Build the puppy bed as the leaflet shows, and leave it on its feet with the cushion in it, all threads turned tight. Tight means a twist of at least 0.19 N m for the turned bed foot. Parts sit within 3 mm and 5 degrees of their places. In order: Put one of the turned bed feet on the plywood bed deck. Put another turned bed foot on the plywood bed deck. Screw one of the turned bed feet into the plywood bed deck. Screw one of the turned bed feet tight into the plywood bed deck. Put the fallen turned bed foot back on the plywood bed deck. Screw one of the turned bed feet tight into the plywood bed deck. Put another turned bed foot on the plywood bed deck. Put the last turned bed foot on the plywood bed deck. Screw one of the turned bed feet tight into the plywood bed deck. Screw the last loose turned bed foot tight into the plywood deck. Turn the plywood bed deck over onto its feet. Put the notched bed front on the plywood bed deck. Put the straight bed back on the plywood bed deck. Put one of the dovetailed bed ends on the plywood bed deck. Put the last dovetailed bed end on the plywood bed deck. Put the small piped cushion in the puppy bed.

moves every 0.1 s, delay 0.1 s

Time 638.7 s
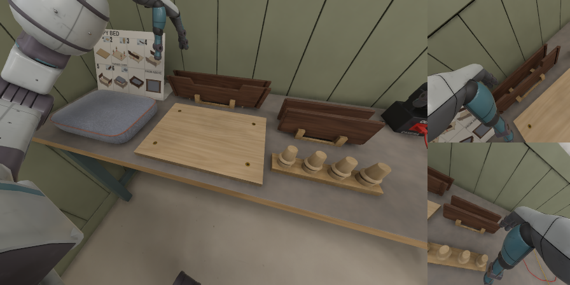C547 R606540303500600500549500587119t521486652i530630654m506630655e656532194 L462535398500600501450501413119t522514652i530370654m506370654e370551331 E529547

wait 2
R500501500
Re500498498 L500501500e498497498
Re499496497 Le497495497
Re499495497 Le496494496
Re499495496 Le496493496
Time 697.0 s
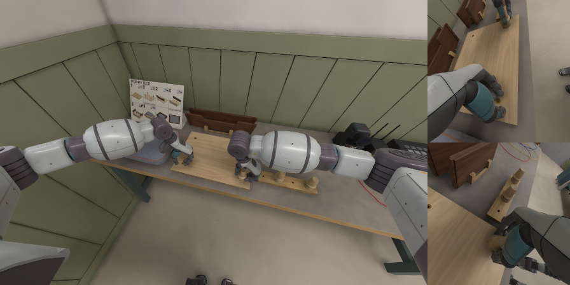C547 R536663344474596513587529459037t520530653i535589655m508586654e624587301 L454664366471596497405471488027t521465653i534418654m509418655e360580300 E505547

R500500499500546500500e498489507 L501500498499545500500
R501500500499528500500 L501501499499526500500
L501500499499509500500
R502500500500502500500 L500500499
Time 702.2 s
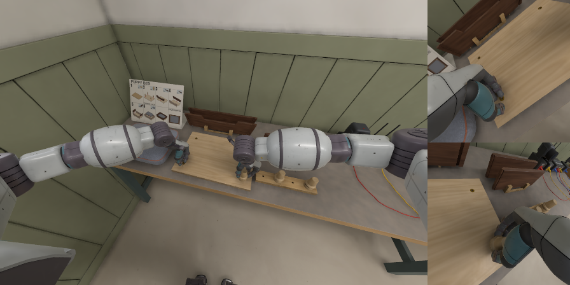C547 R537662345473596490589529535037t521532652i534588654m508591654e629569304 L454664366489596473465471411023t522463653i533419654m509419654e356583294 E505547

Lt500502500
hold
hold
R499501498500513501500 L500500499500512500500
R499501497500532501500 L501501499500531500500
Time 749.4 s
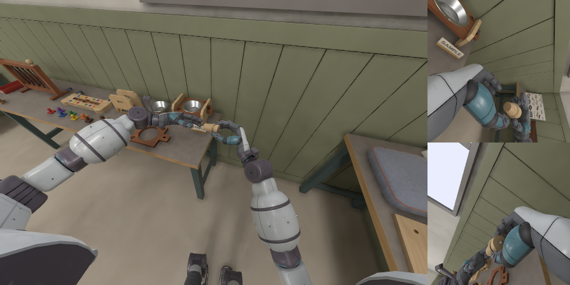C550 R504614366409500542542500591036t521529653i533586654m508586655e569658216 L476615378591500458464450421070t521487654i533397655m509397655e358600282 E505550

B507498473
B509497466
B510496460
B512495454
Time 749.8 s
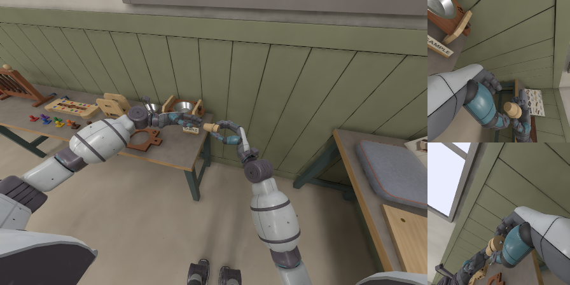C550 R504614366409500542542500591036t521529653i533586654m508586655e569658216 L476615378591500458464450421070t521487654i533397655m509397655e359600283 E505550

B513495448
B515494443
B516494437
B518493432
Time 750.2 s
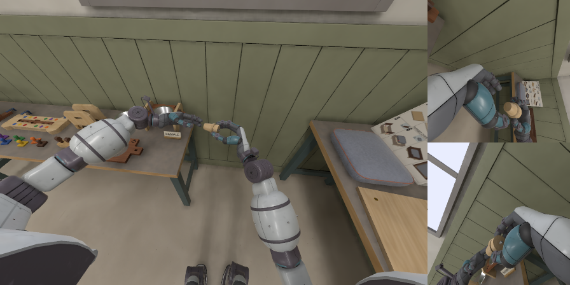C550 R504614366409501542542500591036t521529653i533586654m508586655e569658216 L476615378591500458464450421070t521487654i533397655m509397655e360600285 E505550

B518493428
B519492424
B520492420
B521491417
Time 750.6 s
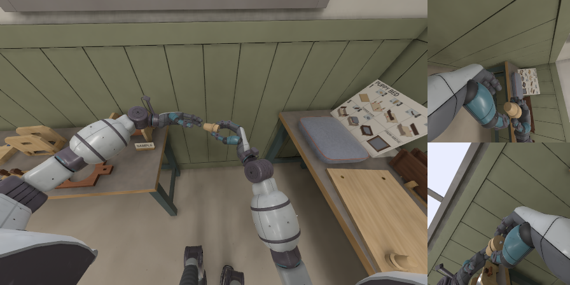C550 R504614366409501542542500591036t521529653i533586654m508586655e569658216 L476615378591500458464450421070t521487654i533397655m509397655e358600281 E505550

B522491415
B523491413
B523491411
B523490411
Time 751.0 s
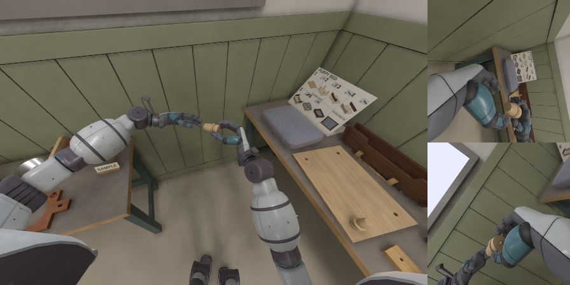C550 R504614366409501542542500591036t521529653i533586654m508586655e569658215 L476615378591500458464450421070t521487654i533397655m509397655e360600286 E505550

B523490410
B522490410
B522490411
R500500499 B522491413
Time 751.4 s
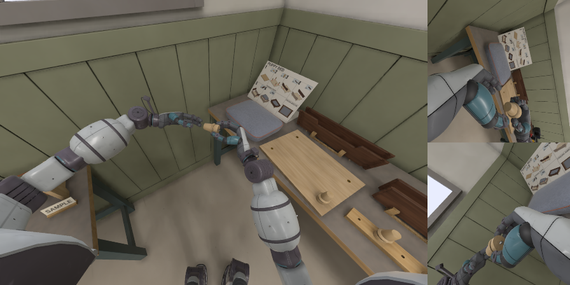C550 R504614366409501542542500591036t521529653i533586654m508586655e569658215 L476615378591500458464450421069t521487654i533397655m509397655e360600286 E505550

B522491415
B521491416
B521492419
Rt504536488i498481494 B520492423
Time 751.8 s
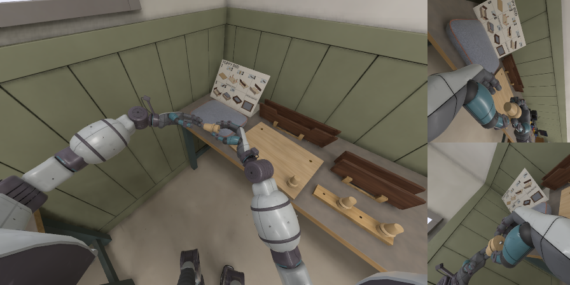C550 R504614366409501542542500591036t521529653i533586654m508586655e569658215 L476615378591500458464450421069t521487654i533397655m509397655e360600285 E505550

B519493427
B517493431
B516494436
B515494442
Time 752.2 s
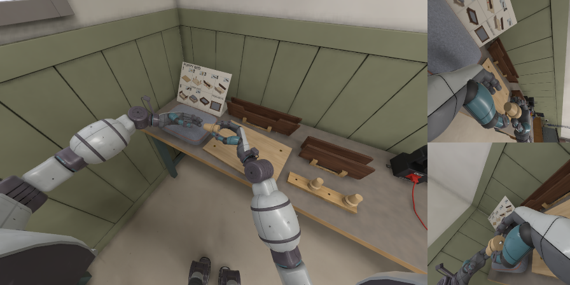C550 R504614366409501542542500591036t521529653i534585654m508586655e569658215 L476615378591500458464450421069t521487654i533397655m509397655e359600284 E505550

B514495447
B512495452
B511496458
B509497465
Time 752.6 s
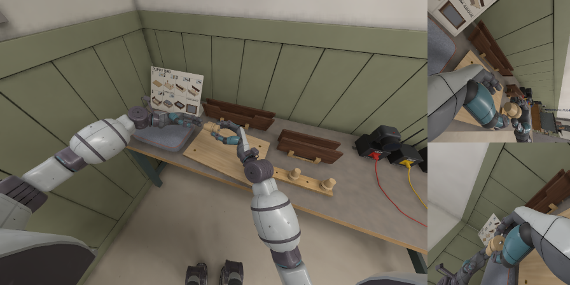C550 R504614366409501542542500591036t521529653i534585654m508586655e569658215 L476615378591500458464450421069t521487654i533397655m509397655e359600283 E505550

B507497472
B506498479
B504499486
B502500492
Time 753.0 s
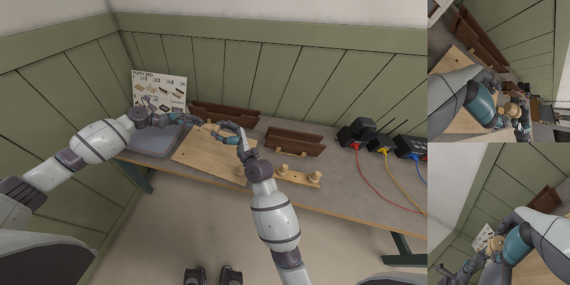C550 R504614366409500542542500591036t521529653i534585654m508586655e569658216 L476615378591500458464450421069t521487654i533397655m509397655e358600281 E505550

hold
hold
hold
hold
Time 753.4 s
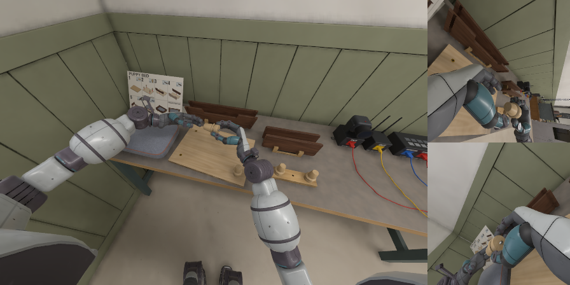C550 R504614366409500542542500591036t521529653i534585654m508586655e569658216 L476615378591500458464450421069t521487654i533397655m509397655e358600281 E505550

hold
L511499495500499499500t500499500i500502500m500502500
L521498490499498498500i501500500m500501500
L526498488499498498500t500490499i500505500m500505499
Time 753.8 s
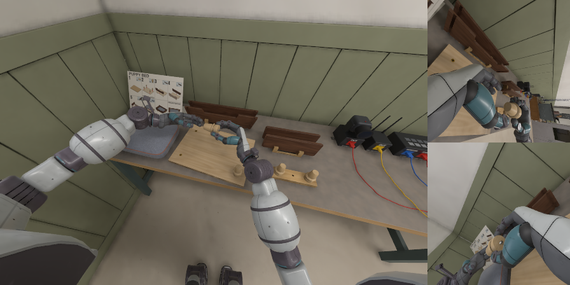C550 R504614366409500542542500591036t521529653i534585654m508586655e569658216 L479614377591499459464450421068t521487654i533398655m509398655e358601280 E505550

L523498490t500500499i500501500m500501500
L521499491t500500499i500501500m500501500
L519500492t500489499i500506499m500506499
L517499493t500499500i500501500m500501500
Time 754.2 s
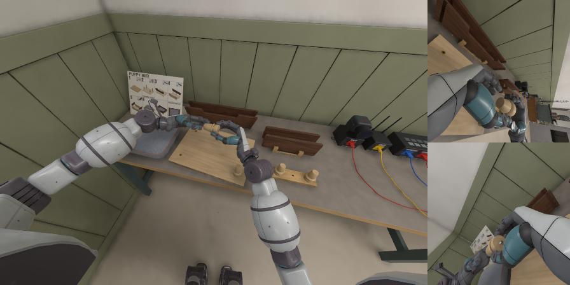C550 R504614366409500542542500591036t521529653i534585654m508586655e569658216 L488614373592498460465450421063t521483653i534400655m509400654e359603281 E505550

L514499494t500498500i500503500m500503500
Rt505536488i497480494 L508499496t500499501i500505501m500505501
Lt500493500i500509500m500509500
Lt500490500i500511500m500510500
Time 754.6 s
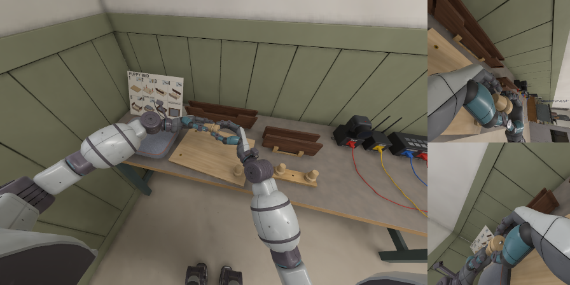C550 R504614366409500542542500591036t521529653i533586654m508586654e568658216 L493613371592498460465450421051t522478653i534406655m509406654e360603281 E505550

Lt500489500i500511500m500510500
Lt500491500i500511500m500511500
Lt500491500i500506500m500506500
Lt500495499i499504499m500503499
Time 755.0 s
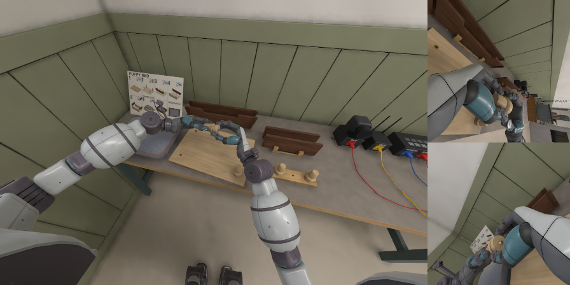C550 R504614366409500542542500591036t522529653i533586654m508586654e569658216 L493614371592498460465450421030t522468654i534418655m509418655e360603281 E505550

Lt502480494i498510496m499508496
Lt503467488i497517494m499515493
Lt504464486i498519493m499517492
Lt504464486i497521493m499518492
hold
Rt502528492i498485496m500486496
Rt501510498i500495499m500495499e505499501
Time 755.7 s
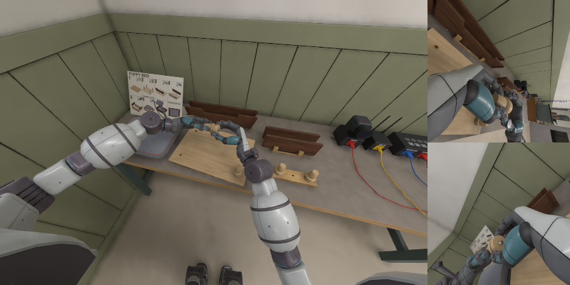C550 R504614366409500542542500591036t522529653i533586654m508586654e568658216 L493613371592498460465450421026t521465653i533419655m508419654e360603281 E505550

Rt500499500i500501500m500501500e510499502
hold
Ri500501500m500501500e512498503
Rt500500499
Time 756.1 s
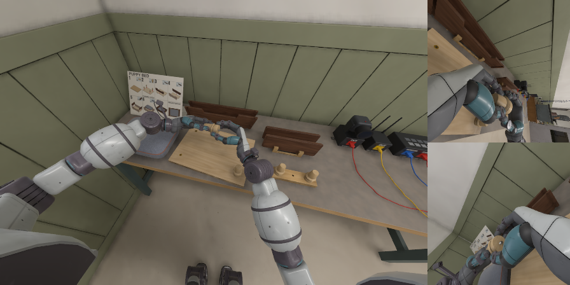C550 R504614366409500542542500591040t522527653i533588655m508588655e572658217 L493613371592498460465450421026t521465653i533419655m508418654e360603281 E505550

Rt500498500i500503500m500503500
Rt500494500i500507500m500507500
R502500499t500491500i500510500m501511499
R509500496t500491500i500510500m501510500
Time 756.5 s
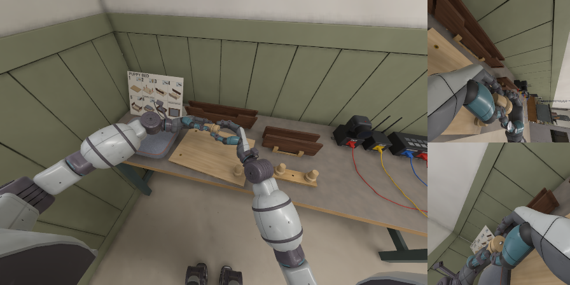C550 R504614366409500542542500591049t522523653i533593655m508593655e573658217 L493614371592498460465450421026t521465653i533419655m508418654e360603281 E505550

R517500492
R528500487i500502500m500502500
R534500484
R532500485
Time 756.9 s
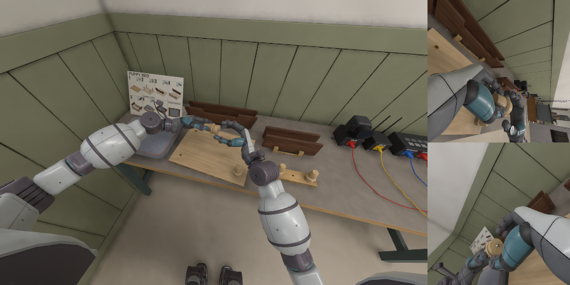C550 R512614362409501542542500591064t522516653i533600655m509600655e584655212 L493614371592498460465450421026t521465653i533419655m508418654e360603281 E505550

R525499489
R513500494
hold
R500500500
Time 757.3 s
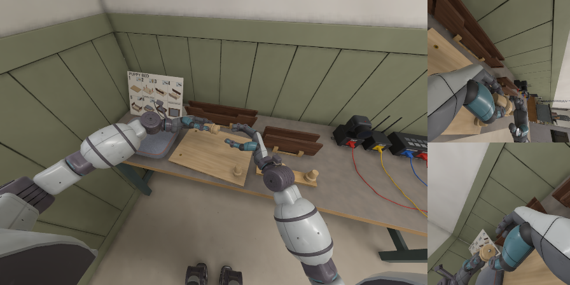C550 R521614358409500542542500591064t522515653i533600655m509600654e592652208 L493614371592498460465450421026t521465653i533419655m508418654e360603281 E505550

L500500500
hold
hold
hold
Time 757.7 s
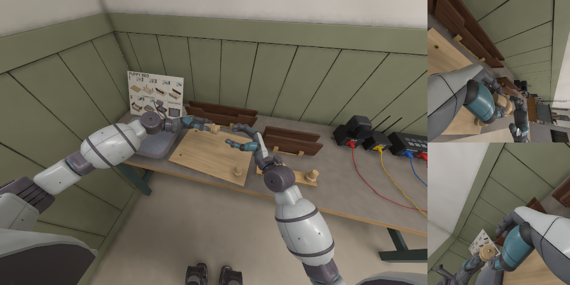C550 R521614358409500542542500591064t522515653i533600655m509600654e592652208 L493614371592498460465450421026t521465653i533419655m508418654e360603281 E505550

R500500500
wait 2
R486494513496492494500 L494503500499498507500
R472487525492484487500e515495567 L488506499499497514500e482467506
R465478529491479481500e506493586 L482506501499497519500
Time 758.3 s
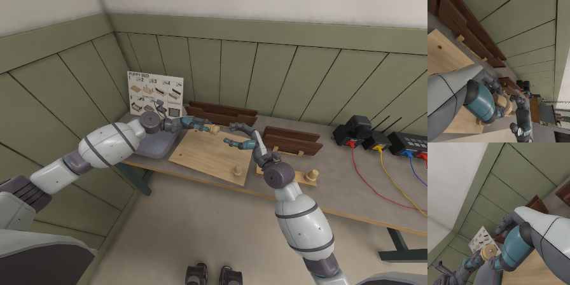C550 R515611363406509532532502595064t522515653i533600655m509600654e596651221 L490615371593506462471447420026t521465653i533419655m508418654e356597283 E505550

R462479522492476478500e496491588 L481510501498497521500
R465477510496473476500e509479587 L480509500499497522500
R471479499499473475500e523467581 L480509498500497523500
R480483491502474475500e531460570 L481508498501497524500
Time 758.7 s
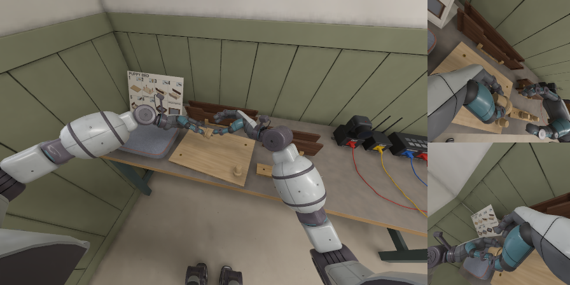C550 R501605366409540497499503600064t522515653i533600655m509600654e599644254 L483620371588532466492440421026t521465653i533419655m508418654e351583285 E505550

R486489487505474475500e527459561 L482508498501496524500
R492495485507474476500 L481509500502496523500
R497500483509474476500 L481509500502497523500
R502507482510474477500 L482509499503497524500
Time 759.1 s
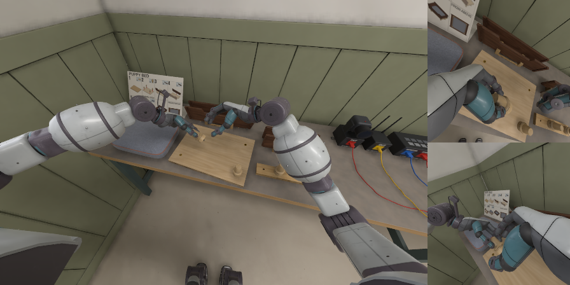C550 R498604359433569474464500593064t522515653i533600655m509600654e608628275 L474625371575560472516442420026t521465653i533419655m508418654e349576288 E505550

R506511482511474477500 L483509498504497524500
R511517483512473478500 L484510498504497523500
R515522484512473479500 L484510498504497523500
R520527485512473480500 L484510498505497523500t503465487m500519492
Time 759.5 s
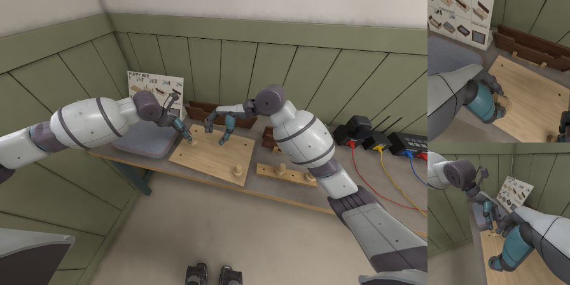C550 R503611352469590469433502574064t522515653i533600655m509600654e614617284 L466630371553582480537456418026t521465653i533419655m508418654e352574292 E505550

R523530485512472481500 L484511498506497523500
R526534485511471482500 L485512497506497523500e512501515
R528537485510471482500 L485512497507497522500e513502516
R532539485509471483500 L486511498507498521500e512504514
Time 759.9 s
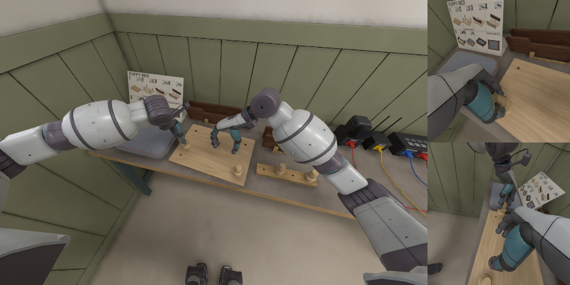C550 R515625346504598480411513543064t522515653i533600655m509600654e621611285 L457635371526596491553478418026t521465653i533419655m508418654e356574298 E505550

R534541484508470485500 L487512497506498519500e513507513
R532534487507474487500 L489508498505498516500e512506511
R526528489505479490500 L492508497504498513500e511505509
R515516493502488494500 L496506498503499509500
